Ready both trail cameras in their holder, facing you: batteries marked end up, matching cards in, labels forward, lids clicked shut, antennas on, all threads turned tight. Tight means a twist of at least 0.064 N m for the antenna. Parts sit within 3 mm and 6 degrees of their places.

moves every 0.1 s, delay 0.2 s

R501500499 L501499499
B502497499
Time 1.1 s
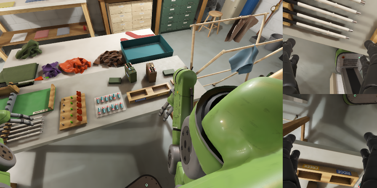C552 R547658345500600500416500445126t518426647i518574647m482574647r482426647e539623273 L342659316500600500584500555126t518574647i518426647m482426647r482574647e399598264

B506491495
B512482490
B517472485
B522463482
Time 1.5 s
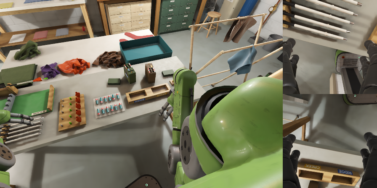C551 R548658345500600500416501445126t518426647i518574647m482574647r482426647e540623274 L342659317501600500584499555126t518574647i518426647m482426647r482574647e399597264

B527457478
B530452475
B532447473
B533444472
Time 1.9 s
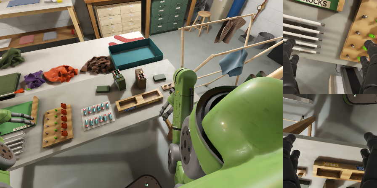C551 R548658345500600500416500445126t518426647i518574647m482574647r482426647e538623271 L342659317500600500584500555126t518574647i518426647m482426647r482574647e398597261

B534444471
B533446471
R501499499 B532447472
L502499498 B529452475
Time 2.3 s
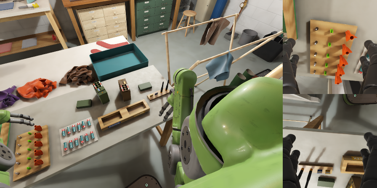C552 R547658344500600500416500445126t518426647i518574647m482574647r482426647e537623270 L342659316500600500584500555126t518574647i518426647m482426647r482574647e397597259

B526457478
B522464481
B518472485
B513481490
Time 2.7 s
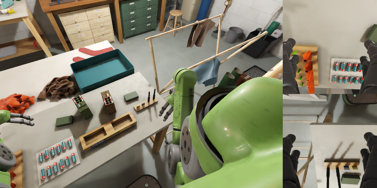C552 R547658344500600499416500445126t518426647i518574647m482574647r482426647e537623269 L342658316500600499584500555126t518574647i518426647m482426647r482574647e397598259

B507490495
hold
hold
hold
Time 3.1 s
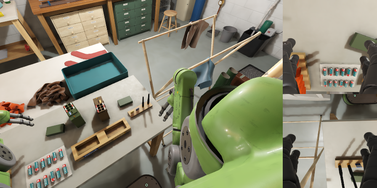C552 R547658343500600499416500445126t518426647i518574647m482574647r482426647e538623271 L341659315500600499584500555126t518574647i518426647m482426647r482574647e398598262

hold
hold
hold
hold
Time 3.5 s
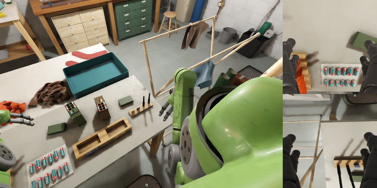C551 R547658345500600500416500445126t518426647i518574647m482574647r482426647e540623274 L342659317500600500584500555126t518574647i518426647m482426647r482574647e399598265

hold
hold
R475499501500501500500t500503500i500498500m500498500r500502500 L514499506500499500500t500497500i500503500m500503500r500497500
R450499504t500508500i500492500m500492500r500508500 L528499516t500492500i500509500m500509500r500491500
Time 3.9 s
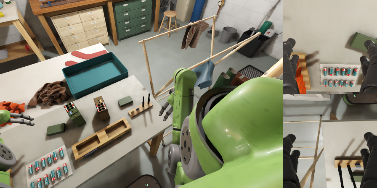C552 R547658344500600500416500445126t518426647i518574647m482574647r482426647e539623273 L342659316500600500584500555126t518574647i518426647m482426647r482574647e399598263

R441500506500502500500t500512500i500488500m500488500r500512500e494489505 L533499521500498500500t500488500i500512500m500512500r500488500e510506506
R441500507t500511500i500489500m500489500r500511500e493485507 L533498521t500489500i500511500m500511500r500489500e517509509
R441499506501502501500t500508500i500489500m500489500r500511500e490490512 L533498520500498500500t500492500i500511500m500511500r500489500e517509509
R441499505501502501500t500506500i500489500m500489500r500511500e487496517 L533499519500498500500t500494500i500511500m500511500r500489500
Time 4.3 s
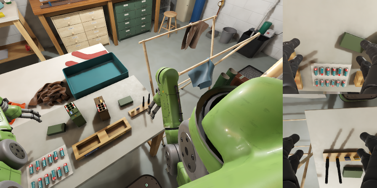C552 R527659347501600499415500447112t518436647i518564647m482564647r482436647e538622274 L353659324500600500582500557112t518564647i518436647m482436647r482564647e404602266

R440498505t500504500i500489500m500489500r500511500e484497521 L532497520501498500500t500495500i500511500m500511500r500489500
R440499505500502501500t500505500i500489500m500489500r500511500e480497522 L532500519t500495500i500511500m500511500r500489500
R441499505t500507500i500496500m500496500r500504500e476497523 L531498519500498500500t500493500i500504500m500504500r500496500
R440498506501502502500t500508500i500496500m500496500r500504500 L532498519t500492500i500504500m500504500r500496500
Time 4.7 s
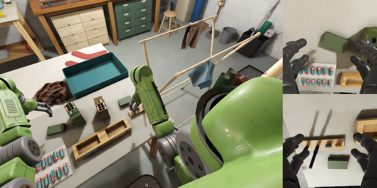C552 R500658349501600500414501449091t518444647i518551647m482551647r482449647e532618281 L367658333500600500581500559091t518556647i518449647m482449647r482551647e412605270

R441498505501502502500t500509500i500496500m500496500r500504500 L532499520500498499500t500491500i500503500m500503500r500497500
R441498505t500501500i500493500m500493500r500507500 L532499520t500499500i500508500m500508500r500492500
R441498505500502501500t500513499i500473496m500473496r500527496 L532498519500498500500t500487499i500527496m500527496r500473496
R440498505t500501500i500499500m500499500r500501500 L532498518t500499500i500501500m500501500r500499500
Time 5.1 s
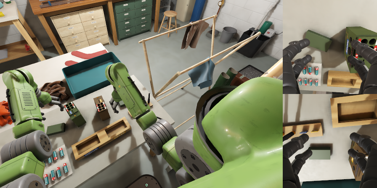C552 R474657352501600500412501452076t518453647i518546647m482546647r482454647e520616291 L381657342500600500579500561076t518546647i518454647m482454647r482546647e418604275

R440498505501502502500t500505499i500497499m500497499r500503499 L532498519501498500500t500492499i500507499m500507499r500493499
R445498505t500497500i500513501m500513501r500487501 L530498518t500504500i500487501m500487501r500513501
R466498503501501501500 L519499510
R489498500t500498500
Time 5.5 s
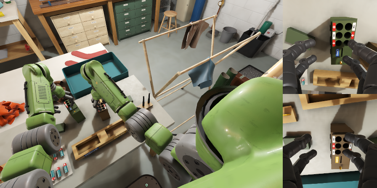C552 R448657354501600500411501454063t518458647i518537646m482537646r482463646e504613300 L395657351500600500577500563060t518541646i518465646m482465646r482535646e425602280

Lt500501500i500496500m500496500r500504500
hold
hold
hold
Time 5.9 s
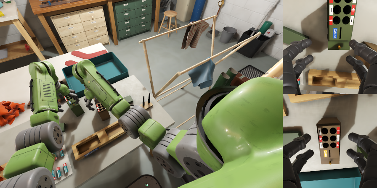C552 R443657354501600500411501455071t518456647i518543647m482543647r482457647e498611303 L398657353500600500577500563071t518544647i518457646m482457646r482543646e427601281

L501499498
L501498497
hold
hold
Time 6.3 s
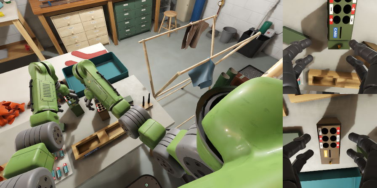C552 R443657355500600500411500455071t518456646i518543647m482543647r482457647e498611303 L398657353500600500577500563071t518544647i518457646m482457646r482543646e427601281

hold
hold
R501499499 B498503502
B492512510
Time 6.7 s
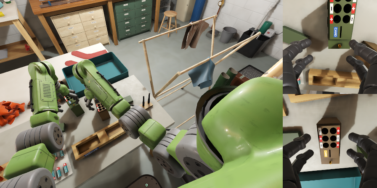C552 R443657355500600500411500455071t518456646i518543647m482543647r482457647e498611303 L398657353500600501577500563071t518544647i518457646m482457646r482543646e427601281

B483525520
B476536529
B471543534
B469545536
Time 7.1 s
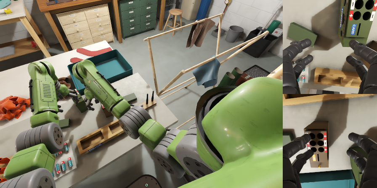C552 R442657353500600499411499455071t518456646i518543647m482543647r482456647e498611301 L397657351499600499577501563071t518544647i518457646m482457646r482544646e427601280

R501499498 B470544535
B474537530
B481527522
B490514512
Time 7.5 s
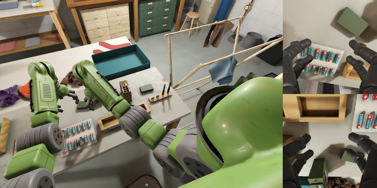C551 R444656355501600501411501455071t518456646i518543647m482543647r482456647e502611307 L398657354501600501577499563071t518544647i518457646m482457646r482544646e431602286

hold
hold
hold
hold
